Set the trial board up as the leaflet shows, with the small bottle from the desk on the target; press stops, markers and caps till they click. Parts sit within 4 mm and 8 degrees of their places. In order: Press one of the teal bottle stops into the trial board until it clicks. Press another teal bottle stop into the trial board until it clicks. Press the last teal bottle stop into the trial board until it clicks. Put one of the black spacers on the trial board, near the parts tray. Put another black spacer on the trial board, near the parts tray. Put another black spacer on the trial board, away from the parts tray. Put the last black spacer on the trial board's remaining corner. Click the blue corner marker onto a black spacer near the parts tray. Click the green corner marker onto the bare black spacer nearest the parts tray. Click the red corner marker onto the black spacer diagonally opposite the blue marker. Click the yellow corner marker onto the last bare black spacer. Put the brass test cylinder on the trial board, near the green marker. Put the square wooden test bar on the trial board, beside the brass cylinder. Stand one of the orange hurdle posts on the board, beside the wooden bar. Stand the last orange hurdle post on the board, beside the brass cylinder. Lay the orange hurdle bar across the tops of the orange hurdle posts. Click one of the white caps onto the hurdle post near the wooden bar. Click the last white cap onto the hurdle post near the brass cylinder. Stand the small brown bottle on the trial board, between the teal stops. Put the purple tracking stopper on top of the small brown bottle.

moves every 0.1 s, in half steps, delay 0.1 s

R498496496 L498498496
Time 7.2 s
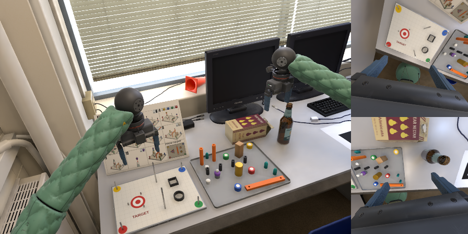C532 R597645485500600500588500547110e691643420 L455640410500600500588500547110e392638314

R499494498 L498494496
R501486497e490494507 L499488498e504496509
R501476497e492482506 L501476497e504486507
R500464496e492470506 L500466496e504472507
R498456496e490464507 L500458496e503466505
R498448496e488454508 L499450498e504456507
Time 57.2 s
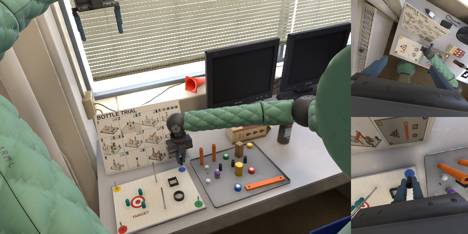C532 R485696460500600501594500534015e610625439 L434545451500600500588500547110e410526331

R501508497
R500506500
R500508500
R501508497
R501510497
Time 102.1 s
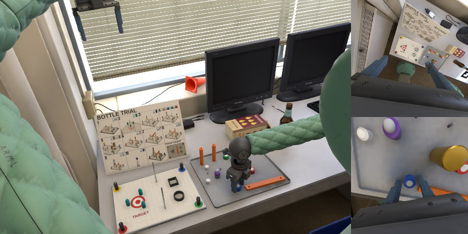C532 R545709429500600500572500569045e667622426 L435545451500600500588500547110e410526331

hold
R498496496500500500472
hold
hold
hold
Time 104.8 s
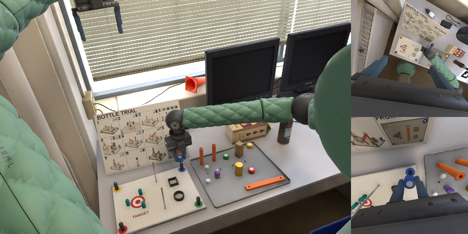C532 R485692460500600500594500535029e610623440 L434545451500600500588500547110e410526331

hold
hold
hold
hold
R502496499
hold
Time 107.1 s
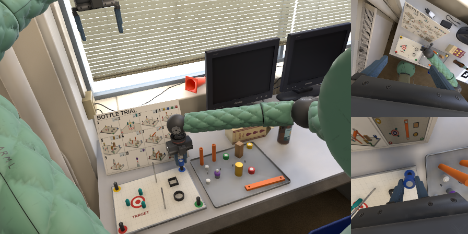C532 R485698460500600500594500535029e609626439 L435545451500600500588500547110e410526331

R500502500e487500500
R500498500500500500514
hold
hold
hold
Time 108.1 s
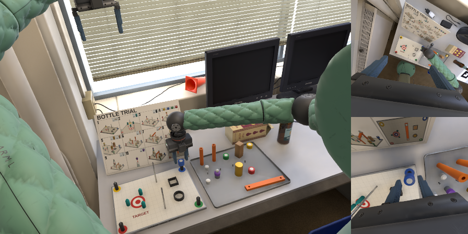C532 R485693460500600500594500535043e610623440 L434545451500600500588500547110e410525331

R512422501500506500500
R525442505500510500500e512476505
R547468514500518500500
R566486521500526500500
R577500520500534500500
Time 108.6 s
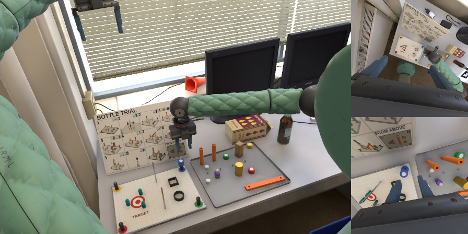C532 R495679463500600500598500522043e620616441 L434545451500600500588500547110e410526331

R575500521500536500503
R573500521500538500500e552504492
R572502522500538500500e547502492
R568500520500538500500e545502491
R568500520499536498500
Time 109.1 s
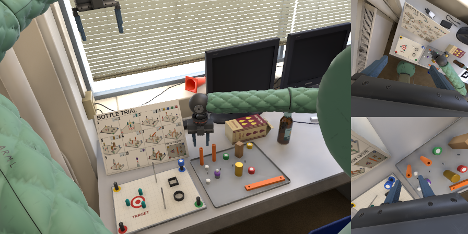C532 R512680469499600501600501492046e634616439 L435545451500600500588500547110e410526331

R571498521500538500500
R572500520500538500500
R575500521500538500500
R576502522500536500500
R565508519500528500500e534502487
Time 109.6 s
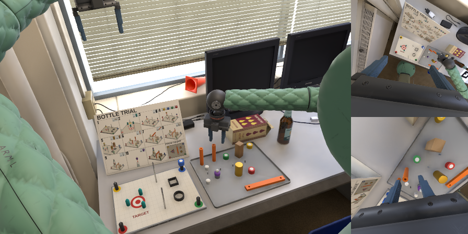C532 R531680475499600500591501459046e650616435 L435545451500600500588500547110e410526331

R552520514500520500500e522504491
R529548508500512500500e502520495
R513574503e487532497
R504580498
R499564498
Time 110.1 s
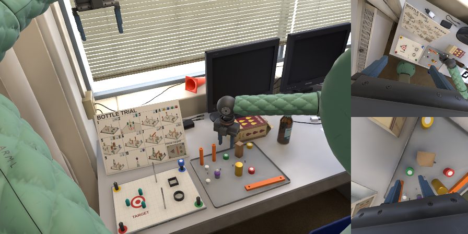C532 R540693478499600500585501447046e657619431 L434545451500600500588500547110e410526331

R500544496
R501522497
R502506499
R499500498
hold
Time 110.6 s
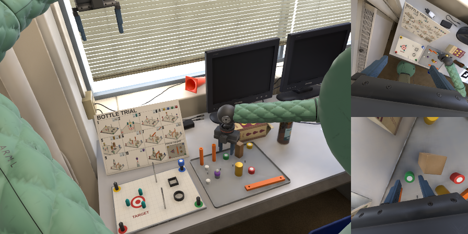C532 R540702478499600500585501447046e657623430 L435545451500600500588500547110e410526331

hold
hold
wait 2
R498494496
hold
hold
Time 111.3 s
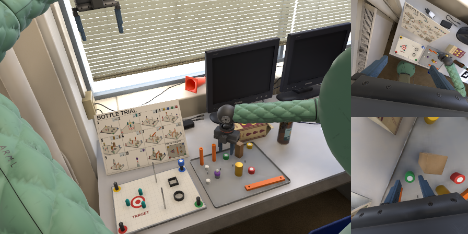C532 R540701478499600500585501447046e656623431 L435545451500600500588500547110e410526331

hold
R501508497
R501518497
R500526496
R498528496
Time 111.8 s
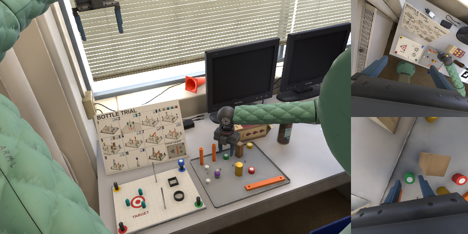C532 R540704478499600500585501447046e656624430 L435545451500600500588500547110e410526331

R499524498
R499514498
hold
hold
R499496498500500500471
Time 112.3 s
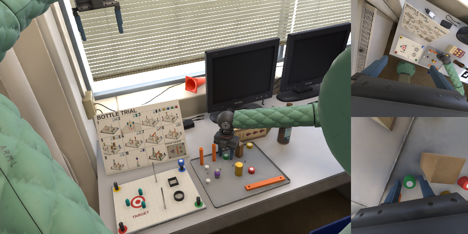C532 R540709478499600500585501447046e655627430 L435545451500600500588500547110e410526331

hold
hold
hold
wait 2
R500480496
R500460496
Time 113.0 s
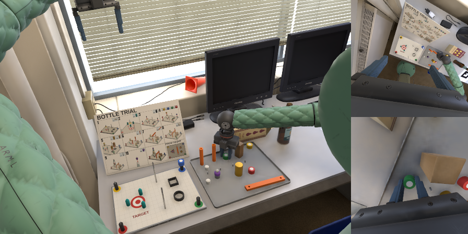C532 R540709478499600500585501447029e655627430 L435545451500600500588500547110e410526331

R499430498e494476510
R499410498e495466512
R499392498e495464512
R500394496e492470511
R494408487499498498500e489476510
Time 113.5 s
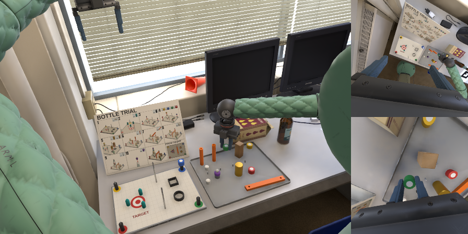C532 R540689478499600501585501447029e658617431 L435545451500600500588500547110e410526331

R488434477500494500500e485484510
R475468454500488500500e482494509
R463490436500482500500
R452504417499474498500
R446508406500468500500
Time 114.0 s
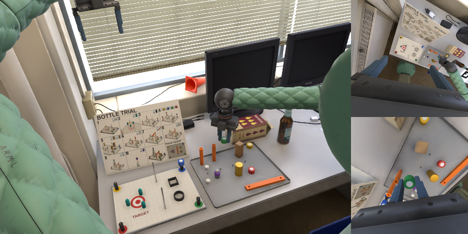C532 R536678470499600501589501454029e657614432 L435545451500600500588500547110e410526331

R444510401500464500500
R444508403500462500500
R444508401500460500500e445516514
R444508403500462500500e440514514
R445506404500464500500e437516513
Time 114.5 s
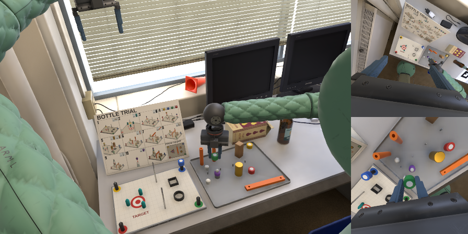C532 R521681445500600501599501485029e648618435 L435545451500600500588500547110e410526331

R445508404500464500500e432520512
R444508401500464500500e429522511
R444508403500466500500e424522509
R453508416500472500500
R461512432500480500500
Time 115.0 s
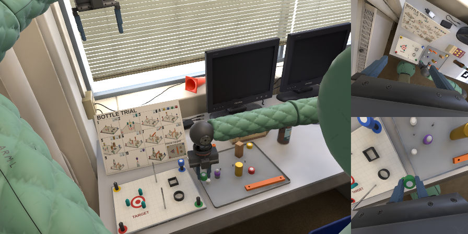C532 R506684418500600501598500520029e629623438 L435545451500600500588500547110e410526331

R476528456500488500500
R488542477500494500500
R496540491
R498524496
hold
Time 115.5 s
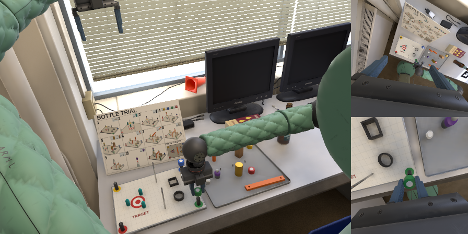C532 R501692411500600501596500527029e624628437 L434545451500600500588500547110e410526331

R501500497500500500500
hold
hold
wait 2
R502498499
hold
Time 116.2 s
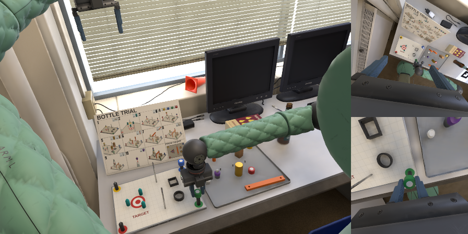C532 R501693411500600501596500527029e624629437 L434545451500600500588500547110e410526331

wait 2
R501500497
R500502496
R500506496
R499508498
R499508498
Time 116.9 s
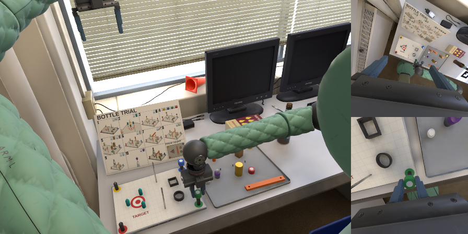C532 R501694410500600501596500527029e624629437 L434545451500600500588500547110e410526331

R501508497
R501510497
R500510500
R500508500e491502500
R499508498
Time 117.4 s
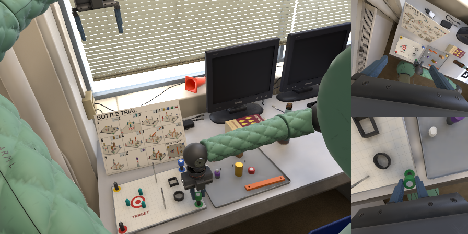C532 R502697410500600500596500527029e624631436 L434545451500600500588500547110e410526331

R499508498
hold
hold
R499504498
R499500498500500500514
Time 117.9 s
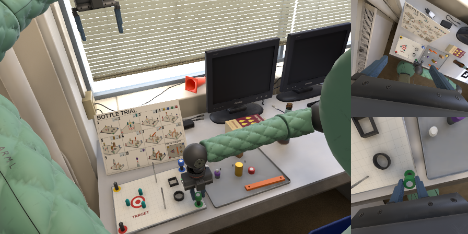C532 R502698410500600500596500527029e624630437 L435545451500600500588500547110e410526331

hold
R499498498
R501496497
R501492497
R501478497
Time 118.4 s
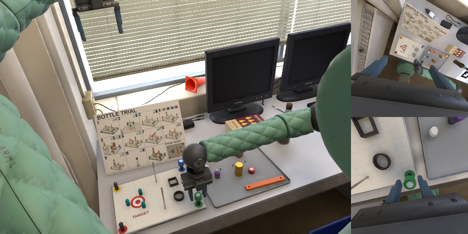C532 R501698411500600500596500527043e624630437 L434545451500600500588500547110e410526331

R502462499
R515446508500498500500
R533442517500494500500
R559454538500486500500e561462501
R581476551500480500500e586466493
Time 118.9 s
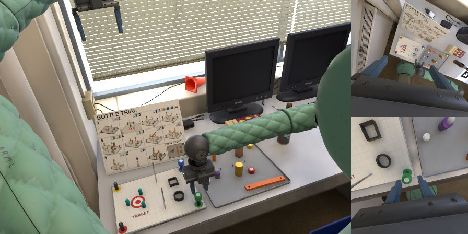C532 R505689412500600501596500529043e628626437 L434545451500600500588500547110e410526331

R597492559500478500500e597472485
R598496561500476500503e599476479
R596496562500474500500e591472477
R597496563500472500500
R597498563502472499500
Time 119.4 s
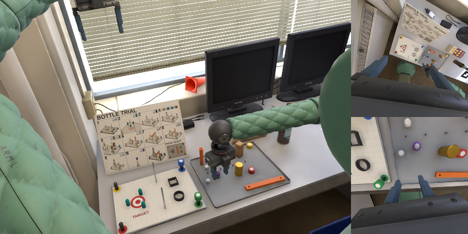C532 R528686428499600500588501548046e653617433 L435545451500600500588500547110e410526331

R598498561501472497500
R597498559499474498500
R592502559500476500500e564480468
R586522555502478499500e553486471
R576544549502482499500e539498476
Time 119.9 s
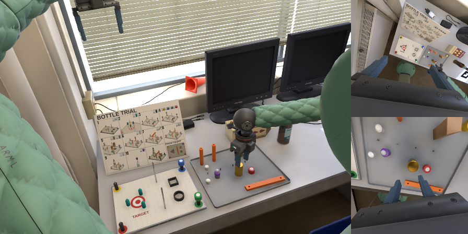C532 R555687446499600500572500569046e680609422 L435545451500600500588500547110e410526331

R552562532
R526562516500496500500
R506546504
R502526499
hold
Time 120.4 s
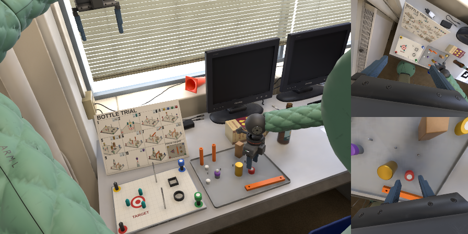C532 R565700452499600500567501574046e683612419 L435545451500600500588500547110e410526331

R500500496
hold
hold
hold
hold
hold
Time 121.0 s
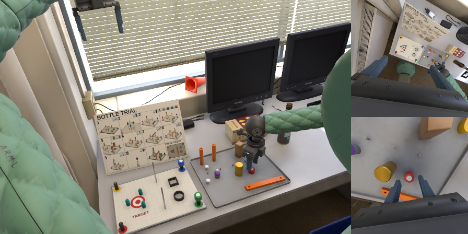C532 R565702452499600500567500574046e683613419 L435545451500600500588500547110e410526331

R496496497
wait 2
R501496497
hold
R501502497
R499512498
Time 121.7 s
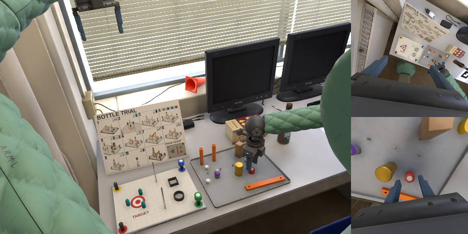C532 R565702452499600500567500574046e683613419 L435545451500600500588500547110e410526331

R499522498
R501528497
R501526497
R501518497
R499508498
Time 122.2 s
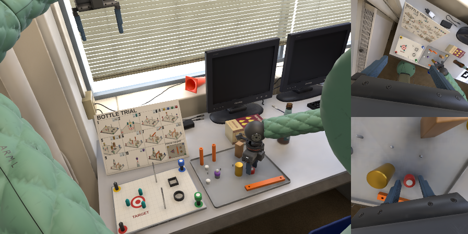C532 R565708452500600500567500574046e682615419 L435545451500600500588500547110e410526331

hold
hold
R499496498502500499471
hold
hold
hold
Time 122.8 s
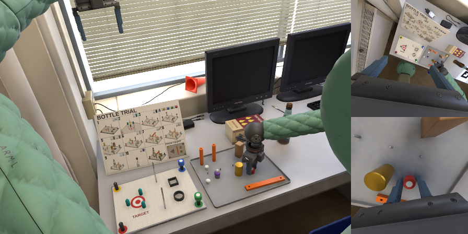C532 R565709452500600501567500574030e681616419 L435545451500600500588500547110e410526331

hold
hold
R500480496
R500458496
R499428498e501472506
R498404496
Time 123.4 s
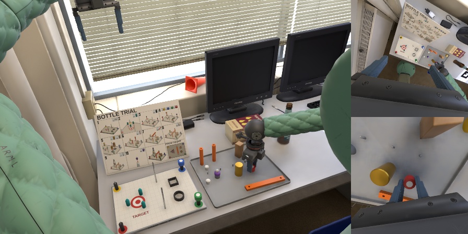C532 R565704452500600501567500574029e682615419 L435545451500600500588500547110e410526331

R484388490
R468396480497502499500
R444412472500504500500
R420432462500506500500e436496541
R402456453500508500500e415506549
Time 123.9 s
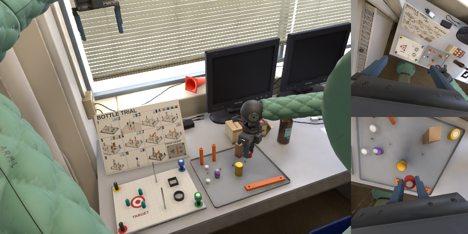C532 R557680448499600501569500573029e681607421 L435545451500600500588500547110e410526331

R395474447499510498500e403514551
R397486446500510500500e400520546
R397488446500510500500e398522542
R398490448500510500500e392522539
R396490449501510502500e392520534
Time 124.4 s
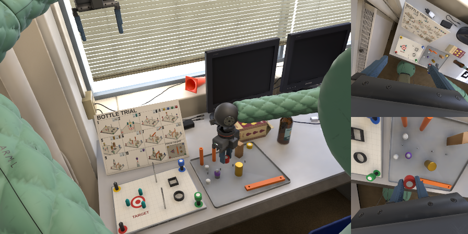C532 R530675435500600500575500566029e658609433 L435545451500600500588500547110e410526331

R395490447501512502500e387520530
R395490447498512501500e385524524
R395490447498512501500e385522520
R398490448500512500500e380516515
R396488449503512501500e380514511
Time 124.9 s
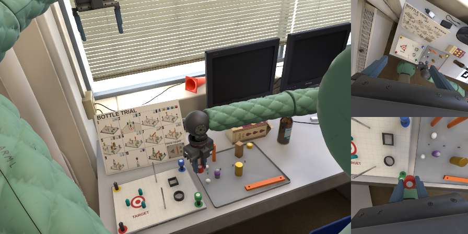C532 R502673422500600500582500558029e630614440 L434545451500600500588500547110e410526331

R395488447501512502500e379514505
R395490447501512502500
R394490446500512500500
R398490448500512500500
R396488449501512502500e383506485
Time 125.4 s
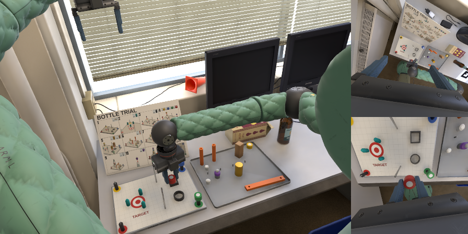C532 R475671409500600500587500548029e600616441 L434545451500600500588500547110e410526331

R396488449501510502500
R396488449501510502500
R397492446500510500500
R399494450501510502500e391506465
R401508449499510503500e395508461
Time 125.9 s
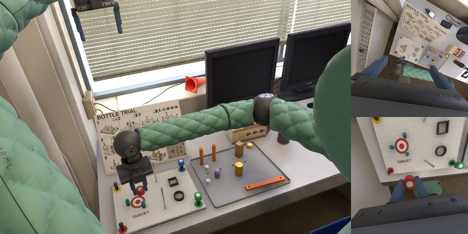C532 R445669394500600500592499539029e564617434 L434545451500600500588500547110e410526331

R408526454501508502500
R428560464501506502500
R450584476501504502500
R477590489
R494578496
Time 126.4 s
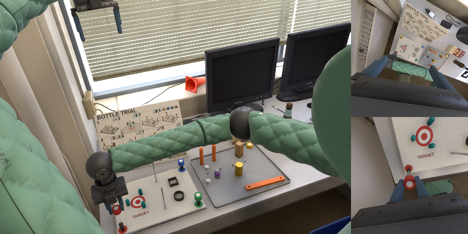C532 R428683386500600500594500534029e549623426 L434545451500600500588500547110e410526331

R504552500e499530489
R504530500e496516493
R502510499
hold
hold
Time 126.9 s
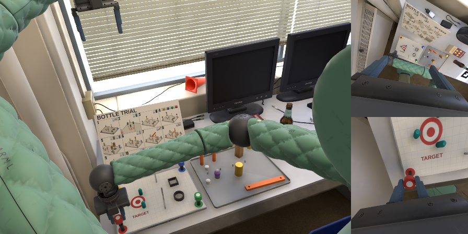C532 R427693386500600501594500534029e548629423 L434545451500600500588500547110e410526331

hold
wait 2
R506496499
R507496501
hold
hold
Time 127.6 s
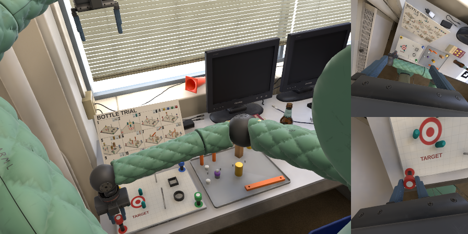C532 R428693386500600501594500534029e548629423 L434545451500600500588500547110e410526331

R504498498
R504500498
R502502499
R502504499
R502508499
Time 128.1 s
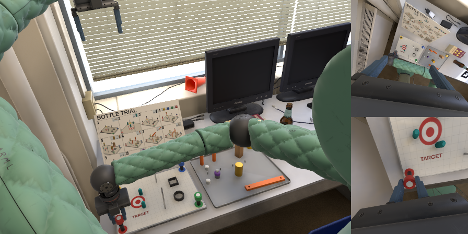C532 R428694386500600500594500534029e548629423 L434545451500600500588500547110e410526331

R502508499
R502508499
R502508499
R504508498
R502508499
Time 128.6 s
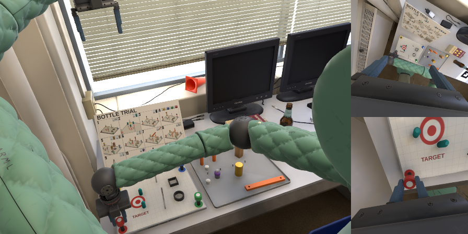C532 R428697386500600501594500534029e548631423 L434545451500600500588500547110e410526331

R502508499
R502506499
R504506498
hold
hold
